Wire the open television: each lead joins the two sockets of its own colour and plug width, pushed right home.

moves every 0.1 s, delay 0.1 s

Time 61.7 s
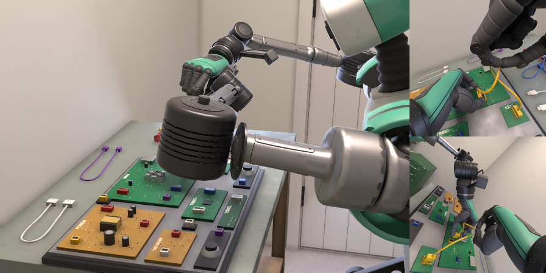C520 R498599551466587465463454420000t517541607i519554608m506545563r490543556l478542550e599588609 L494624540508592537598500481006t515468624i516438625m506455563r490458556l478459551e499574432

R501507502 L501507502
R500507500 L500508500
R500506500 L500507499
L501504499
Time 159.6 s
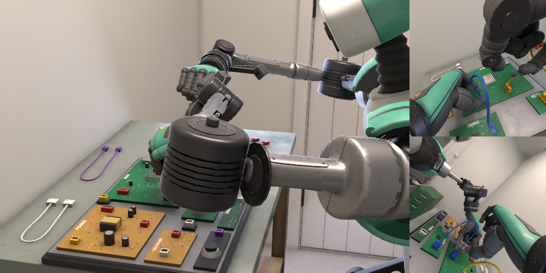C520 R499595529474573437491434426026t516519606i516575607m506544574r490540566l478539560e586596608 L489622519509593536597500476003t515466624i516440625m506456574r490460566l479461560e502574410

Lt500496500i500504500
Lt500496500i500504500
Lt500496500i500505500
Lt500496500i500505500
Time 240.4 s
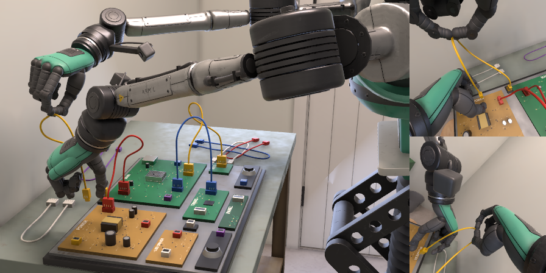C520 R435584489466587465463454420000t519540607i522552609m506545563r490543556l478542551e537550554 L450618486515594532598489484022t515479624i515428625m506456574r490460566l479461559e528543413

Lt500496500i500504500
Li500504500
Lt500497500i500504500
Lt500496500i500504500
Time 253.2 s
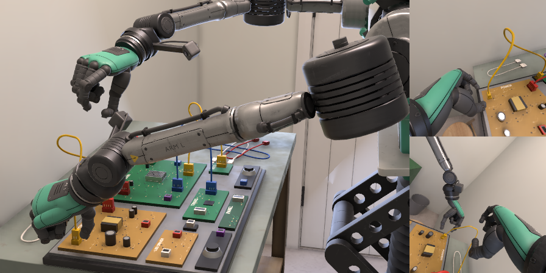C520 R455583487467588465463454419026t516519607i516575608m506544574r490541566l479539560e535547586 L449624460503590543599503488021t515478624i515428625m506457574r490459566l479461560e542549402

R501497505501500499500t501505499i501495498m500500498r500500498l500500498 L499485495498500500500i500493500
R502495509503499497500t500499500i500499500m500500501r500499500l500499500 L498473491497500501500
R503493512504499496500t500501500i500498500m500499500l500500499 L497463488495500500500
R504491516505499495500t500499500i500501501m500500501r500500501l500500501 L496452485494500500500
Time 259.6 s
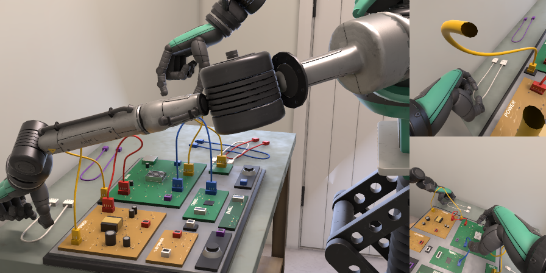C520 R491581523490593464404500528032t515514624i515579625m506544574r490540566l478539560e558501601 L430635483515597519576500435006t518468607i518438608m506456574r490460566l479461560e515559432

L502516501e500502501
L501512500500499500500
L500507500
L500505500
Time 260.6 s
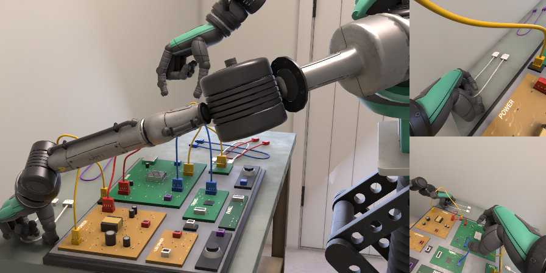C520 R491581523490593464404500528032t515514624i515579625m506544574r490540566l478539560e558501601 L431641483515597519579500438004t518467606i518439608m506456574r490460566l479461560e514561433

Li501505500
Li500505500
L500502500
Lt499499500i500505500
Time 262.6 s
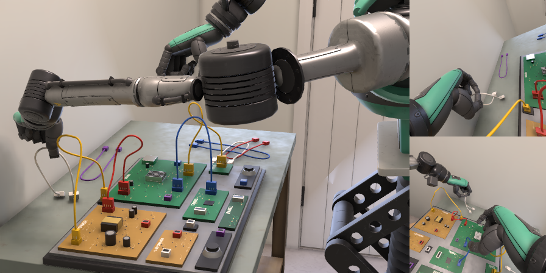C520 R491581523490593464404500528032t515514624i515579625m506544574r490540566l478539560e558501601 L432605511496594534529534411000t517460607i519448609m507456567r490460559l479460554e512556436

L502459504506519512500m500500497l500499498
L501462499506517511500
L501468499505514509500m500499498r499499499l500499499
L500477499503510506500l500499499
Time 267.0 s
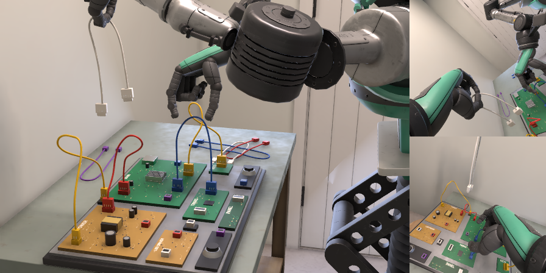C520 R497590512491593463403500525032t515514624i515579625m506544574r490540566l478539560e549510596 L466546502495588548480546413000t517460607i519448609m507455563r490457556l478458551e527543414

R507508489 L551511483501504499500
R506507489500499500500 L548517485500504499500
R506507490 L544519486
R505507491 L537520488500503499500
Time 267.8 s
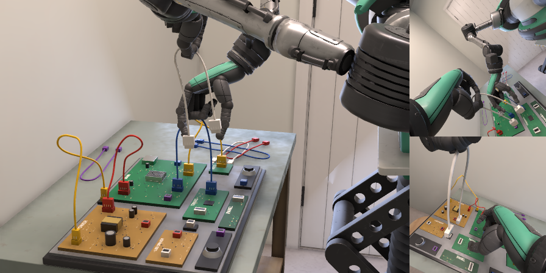C520 R501596504492593463403500523032t515514624i515579625m506544574r490540566l478539560e545513590 L499559491498587549473546416000t517460607i519448609m507455563r490457556l478458551e554545397

R502502498 L508510497
L504505499
L501501500500501500500
hold
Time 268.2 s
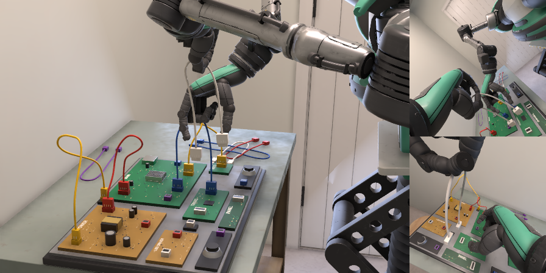C520 R502596503492593463403500523032t515514624i515579625m506544574r490540566l478539560e544513589 L502563490499587549473547416000t517460607i519448609m507455563r490457556l478458551e557545396

hold
R494502487t500501500i500499500e496502487
R489505474499501499500t500505500i500495500e491508476 Lt501491495i502509494
R490506470498501498500e488517480
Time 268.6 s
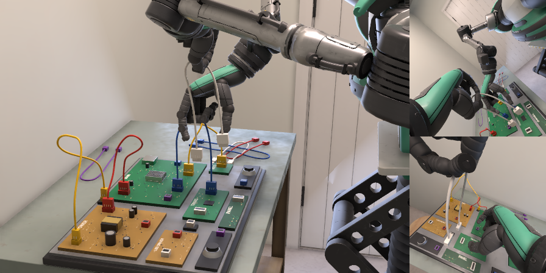C520 R500597499492593463403501523031t515515624i515579625m506544574r490540566l478539560e543515584 L502563490500587549472547416000t517460607i519448609m507455563r490457556l478458551e556545396

R494505476498500498500t500505500i500495500e489520489
R497503487t500504500i500495500e493514494
Rt500504500e497507499
Rt500504500i500496500
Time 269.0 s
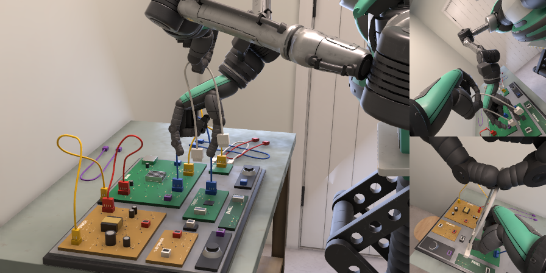C520 R498599491494592462403503523022t515520624i515572625m507544574r490540566l478539560e539521581 L502563490500587549472547416000t517460607i519448609m507455563r490457556l478458551e556545396

Rt500504500i500495500
Rt500504500
Rt500504500i500495500
Rt500505500i500495500
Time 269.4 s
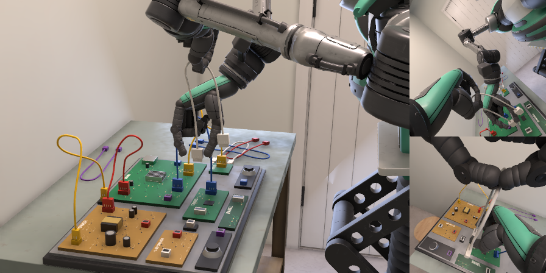C520 R498599491494592461403503523015t515525624i515567625m507544574r490540566l478539560e539521581 L502563490500587549472547416000t517460607i519448609m507455563r490457556l478458551e556545396

R501500501t500505500i500495500 L501501501
R501506503500501500500t500505500i500495500e497509502 L501506503
R502514506500502500500t500505500i500495500e495516505 L502514506
R504523510501503501500t500502499i500498499e494519505 L503524510
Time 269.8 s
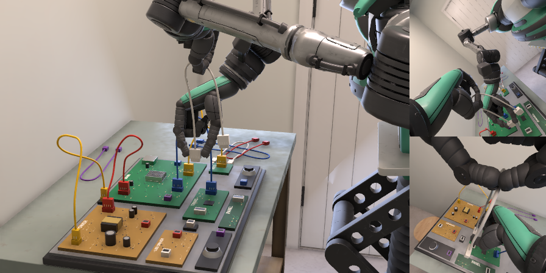C520 R498601492494592461403503524008t515530625i515562626m507544574r490540566l478539560e538524582 L502564491499587549472547416000t517460607i519448609m507455563r490457556l478458551e556545396

R505531513501503502500t500507498i501493498m500500499r500500498l501500498 L504533514
R505534515501503502500t501512496i502488496m500500497r500500497l501500497e494529506 L504535515
R505533515501503501500t501514495i502486495e495536511 L504534514
R505527512501503501500t501515496m500500497r500500497l501500497e497535511 L504527512
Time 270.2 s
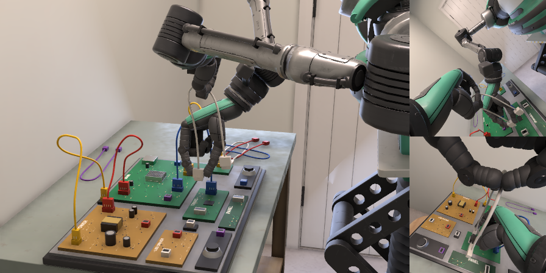C520 R500614497490592463404501528007t515531624i515561625m507544572r490540564l479539558e536536586 L504578497500587549472547416000t517460607i519448609m507455563r490457556l478458551e554547397

R504519508501502501500t501514496i502486495m500500497r500500497e499529510 L503519508
R502509504m500500497l501500498e500517506 L501509504
R501503501m500500497r500500497l500500498 L501503501
hold
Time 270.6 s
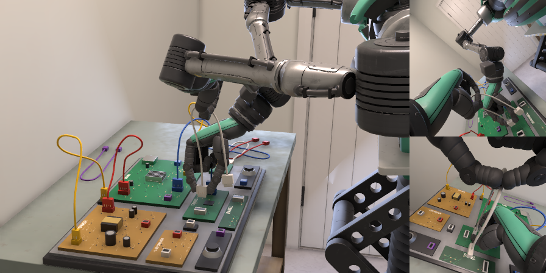C520 R501621500488593464405500530006t515531624i516561625m507544569r490540561l480539555e536544588 L505585500500587549472547416000t517460607i519448609m507455563r490457556l478458551e553547397

R500500500m500500497r500500497l500500498
hold
R500500499m500500497r500501498l500501498 L499500499
R499501495 L499501495
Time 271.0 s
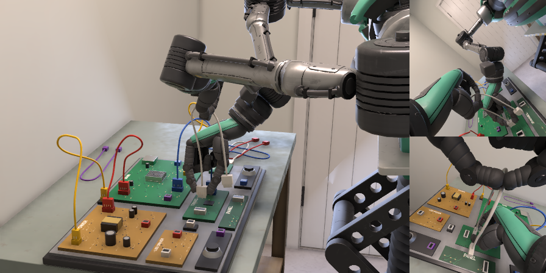C520 R501621500488593464405500530006t515531624i516561625m507544565r491540558l479539553e536544588 L505585499499587549472547416000t517460607i519448609m507455563r490457556l478458551e553547397

R499502491501499501500m500501497 L499502491
R499502489501498502500r499501499l500501499 L498502489
R498502489 L498502490
R499505493 L499505494
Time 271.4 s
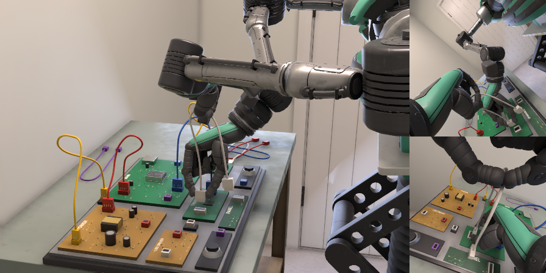C520 R500622496487593465404498529007t515531624i516561625m507545563r490541557l478541551e535545584 L504586495499587549472547416000t517460607i519448609m507455563r490457556l478458551e555547396

R500507498r500501499l500501499e499510498 L500508498
R500508501e500513503 L500507500
R500507501e501513503 L500505500
Re501507502
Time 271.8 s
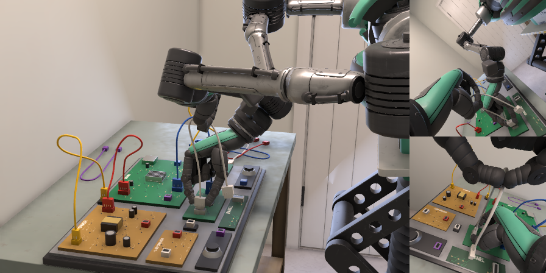C520 R500625495487593465404498529007t515531624i516560625m507545562r490542556l478542551e535550584 L504589495499587549472547416000t517460607i519448609m507455563r490457556l478458551e555547396

L500501500
hold
hold
hold
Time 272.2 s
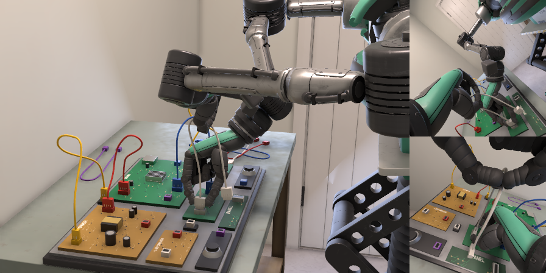C520 R500625496487593465404498529007t515531624i516560625m507545562r490542556l478542551e535550584 L504590495499587549472547416000t517460607i519448609m507455563r490457556l478458551e555547396

hold
R500504500t503522492i504480492m500500501r500501500l500500501
R501506501t503529488i505474488
R501508501i505473488
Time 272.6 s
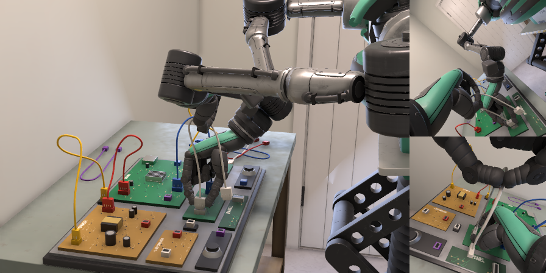C520 R500625496487593465404497529006t516532624i517560625m507545563r490543556l478542551e535551585 L504589495499587549472547416000t517460607i519448609m507455563r490457556l478458551e555547396

R501509501
R501508500m500500499l501500500
hold
hold
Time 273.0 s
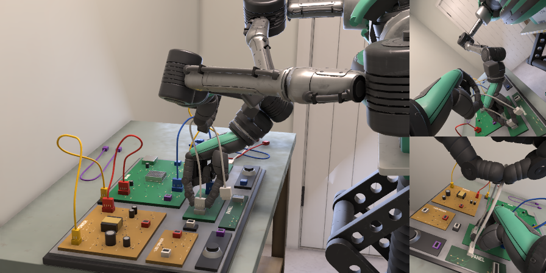C520 R500626496486593465404497529005t516532624i516561625m507545563r490543556l478542551e535551585 L504589495499587549472547416000t517460607i519448609m507455563r490457556l478458551e555547396

R500504500t501514496i503485495
R500501500t500499500i500499500m500500501l499500500
Ri500501500
R500501500t500499500i499502500
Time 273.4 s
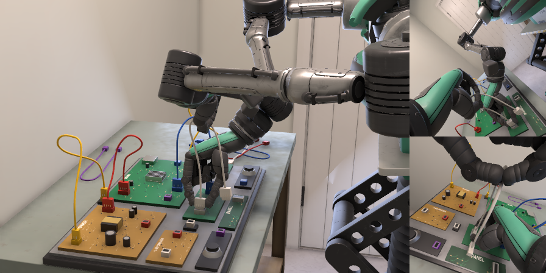C520 R500626496487593465404498529008t516530624i516562625m507545563r490543556l477542551e535551585 L504590495500587549472547416000t517460607i519448609m507455563r490457556l478458551e555547396

R500495500500499499500t500499500i500502500
R499489501500498499500t500498500i500502500l501500500
R499486501499497499500t500497500i500503500
R499487501499497499500
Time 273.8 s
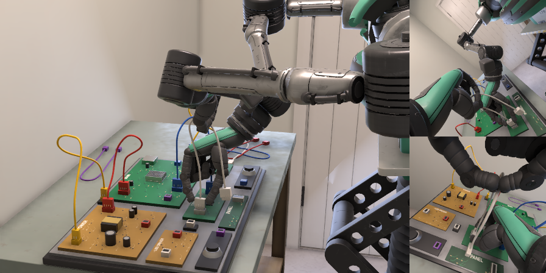C520 R500622496489593464404499526012t516528624i516564625m507545563r490543556l478542551e535549587 L504589495499587549472547416000t517460607i519448609m507455563r490457556l478458551e555547396

R500492501m500499502r500499502l500500501
R500497500i500502500m500498506r500500504l501498505
Rt500499500m499498508r500499504l500499503
Rt499499500m499499507r500497504l501498505
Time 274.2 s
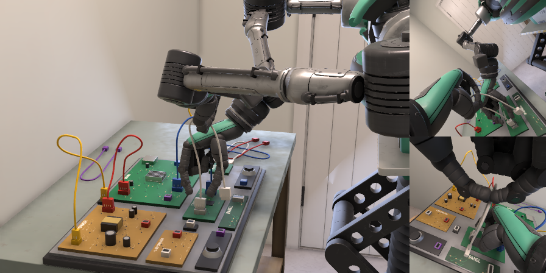C520 R500620496490593464403500525014t516526624i515567625m507543569r490542560l478540555e536548588 L504589495499587549472547416000t517460607i519448609m507455563r490457556l478458551e555547396

Rt499502500i499497500m499500506r500498506l501499505
R500500500t499504500i499495500
R499499499i500495500
Rt500504500i501494500
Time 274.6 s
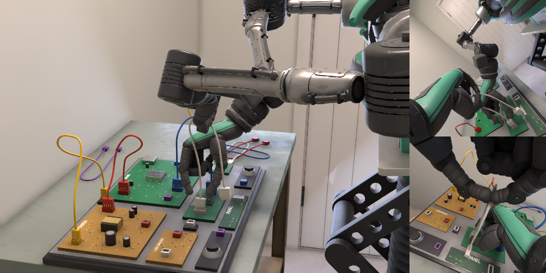C520 R500620496490593464403500525009t515529624i515564626m506543574r490540565l479539559e536548588 L504589495499587549472547416000t517460607i519448609m507455563r490457556l478458551e555547396

R500500499t500503500i501494500
Rt500503500i500494500e500497499
Rt500503500i500494500
Rt500503500i501494500
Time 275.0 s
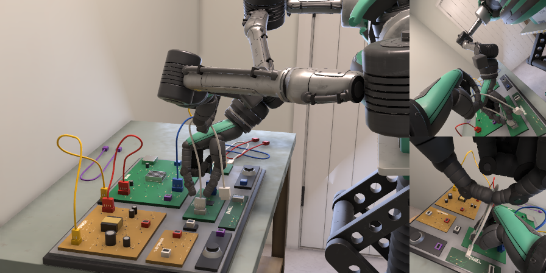C520 R499620496490593464403500525002t515533624i516557626m506543574r490540566l479539560e536548587 L504589495499587549472547416000t517460607i519448609m507455563r490457556l478458551e555547396

R500501500t500504500i501494499
R500504500t500504500i501495499
R500507501t500504500i500496499
R500509501t500504500i500497499
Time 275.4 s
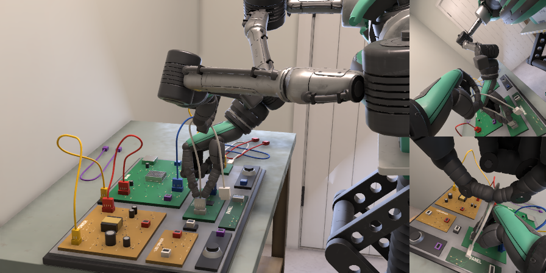C520 R499621496490593464403499525000t515535625i517551625m506543574r490540566l479539560e536548587 L504589495499587549472547416000t517460607i519448609m507455563r490457556l478458551e555547396

R502512501t499500500i500497500
R503517502t500501500
R503520502t500507498i500497499
R503519502501500498500t501521493i502486494m500500497r500500498l500500498
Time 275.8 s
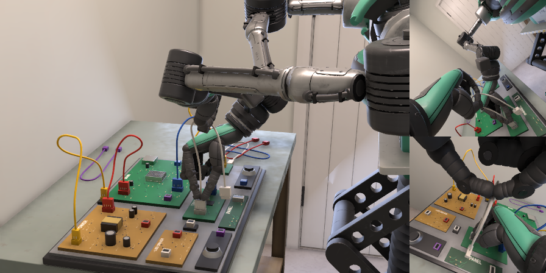C520 R499622496489592463403498525000t516534625i517549625m506543574r490540566l479539560e536550588 L504589495499587549472547416000t517460607i519448609m507455563r490457556l478458551e555547396

R504519502t503532486i505475486r500500497
Rt502536483i504472482m501500497l501500497
Ri499473483m501500497r500500497
Ri503471482m500500497r500500497l501500497
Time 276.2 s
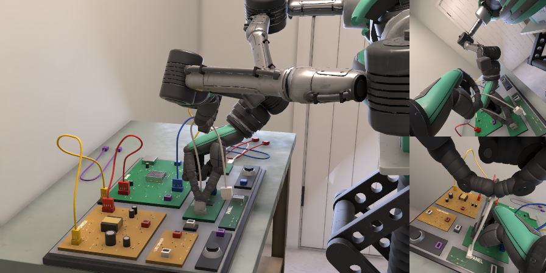C520 R500622495489592462403498524000t517537624i519549625m507543571r490540562l479539557e536550587 L504589494499587549472547416000t517460607i519448609m507455563r490457556l478458551e555547396

Rm500500497
Rm500500497r500500497l500500498
Rm500500497l500500498
R502518507m500500497r500501497l500500498
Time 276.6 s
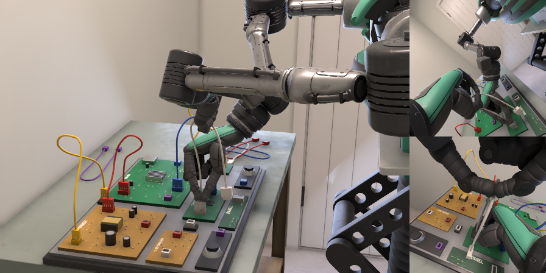C520 R500622495489592462403498524000t516537624i518549625m506543567r490540559l479539554e536550587 L504589495499587549472547416000t517460607i519448609m507455563r490457556l478458551e555547396

R503518510m500500497l500501498e500503501
R503518511e500502502
R503519509m500501498r499501499l500501499
Rl500501499
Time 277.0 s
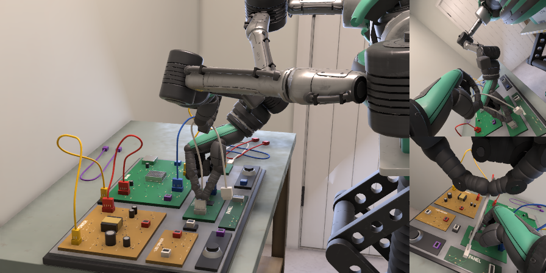C520 R500622497489592462403498525000t517537625i518548624m506544564r490541557l479540552e536549589 L504589495499587549472547416000t517460607i519448609m507455563r490457556l478458551e555547396

R502518505m500501499r499501499
Rm500501499r500501499l500501499
hold
hold
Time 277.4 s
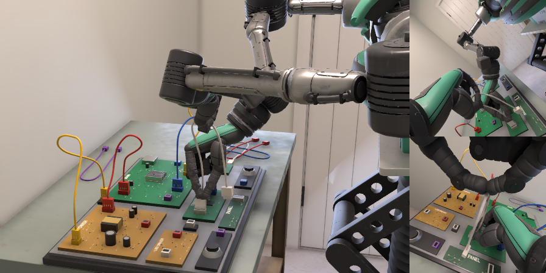C520 R500622497489592462403499525000t517537625i518548624m506545563r490542556l478542551e536549589 L504589495499587549472547416000t517460607i519448609m507455563r490457556l478458551e555547396

Rr500501500
hold
hold
hold
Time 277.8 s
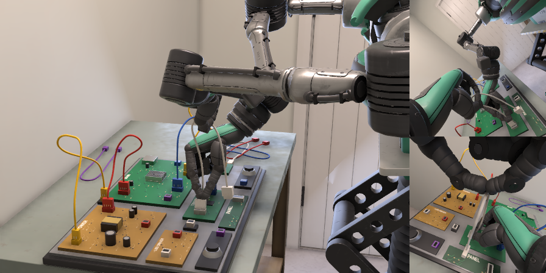C520 R500622497489592462403499525000t517537625i518548624m506545562r490543556l478542551e536549589 L504589495499587549472547416000t517460607i519448609m507455563r490457556l478458551e555547396

hold
hold
hold
hold
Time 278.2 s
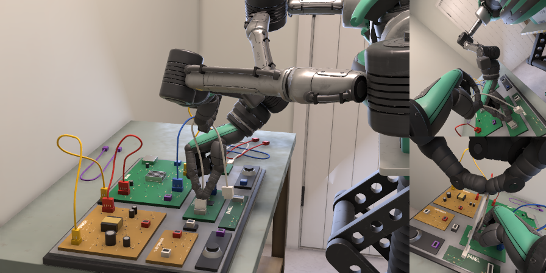C520 R500622497489592462403499525000t517537625i518548624m506545562r490543556l478542551e536549589 L504589495499587549472547416000t517460607i519448609m507455563r490457556l478458551e555547396

hold
hold
hold
hold
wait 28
